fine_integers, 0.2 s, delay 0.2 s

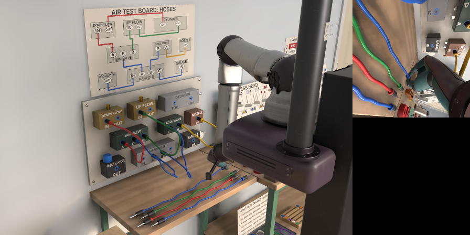R 469 -232 891, 0 -71 -70, 100 1 0, 2, tips 15 34 124, 16 58 125, 7 45 63, -10 42 56, -22 42 51. Base. Camera -405 790 1604, 71 -61 -35, -66 -75 0
46943,-23183,89077,17496,17615,-7326,231,1542,3433,12397,1638,5802,12518,678,4524,6262,-1016,4245,5617,-2180,4168,5098,0,0,0

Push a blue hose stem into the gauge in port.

46682,-30019,91645,17842,17024,-7768,0,1751,5258,11750,1886,4099,11888,676,4524,6249,-1051,4203,5598,-2121,4105,5106,-3,0,0
